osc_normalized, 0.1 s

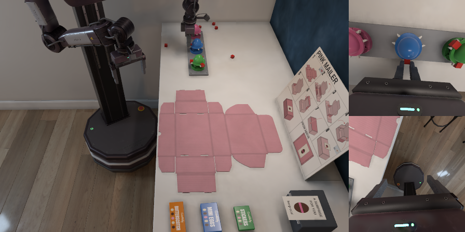R 375 1 985, 0 0 -100, 0 -100 0, 110. L 144 434 861, 0 -1 -100, 87 -50 0, 15. Base. Camera 1199 -263 1698, -57 33 -75, 50 86 -1

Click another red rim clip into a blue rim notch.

[0.000, 0.000, 0.000, 0.000, 0.000, 0.000, -1.00, -0.006, -0.014, -0.001, 0.000, 0.000, 0.000, 1.00, 0.000, 0.000, 0.000]
